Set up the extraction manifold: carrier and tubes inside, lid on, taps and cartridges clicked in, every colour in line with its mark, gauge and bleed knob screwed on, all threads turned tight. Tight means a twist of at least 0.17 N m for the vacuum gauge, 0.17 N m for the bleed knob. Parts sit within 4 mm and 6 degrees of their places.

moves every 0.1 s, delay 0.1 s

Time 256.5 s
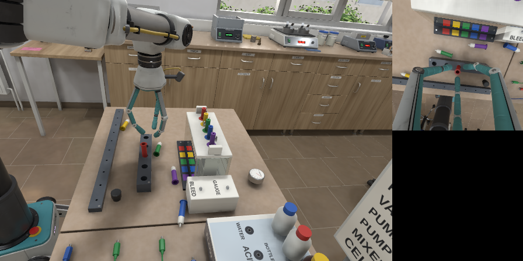C534 R471606389500600500472500404033t500477700i520512700m480511700e443510308

R491518497500507500500
R494509499
hold
hold
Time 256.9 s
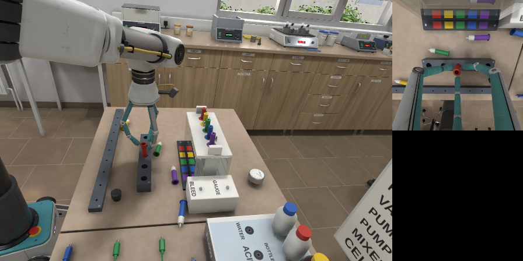C534 R469612387500600500464500407032t500477700i520512700m481511699e442512307

hold
R498504501
R497508502
R496511503
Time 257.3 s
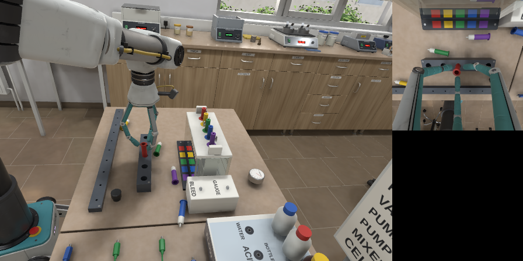C534 R468614388500600500464500407032t500477700i520512700m481511699e442512307

R496510503
hold
hold
R499500500
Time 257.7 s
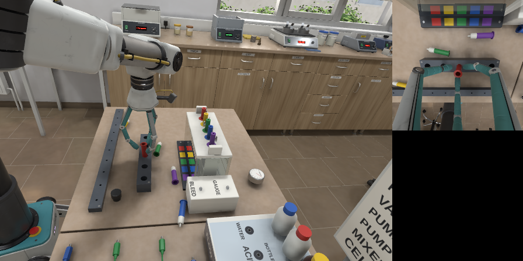C534 R468616388500600500464500407032t500477700i520512700m481511699e442514308

Rt500503500i497498500m502499500
Rt500506500i495497500m504498500
Rm504498500
Rt500506500i495497500m504498500
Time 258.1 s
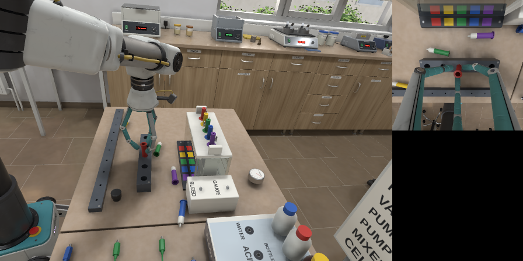C534 R468617388500600500464500407023t500483700i516509700m484509699e442514308

Rt500505500i495497500m504498500
Rt500505500i495497500m504498500
Rt500505500i495497500m504498500
Rt500506500i499499500m504498500
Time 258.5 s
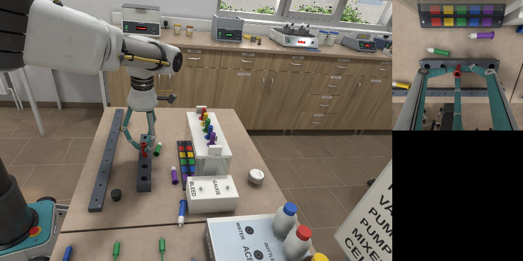C534 R468617388500600500464500407013t500488700i511507700m487507700e442514308

Rt500504499i495497498m504497499
Rt500507497i489494495m509494496
Rt500510495i484490493m514491493
Ri485491494
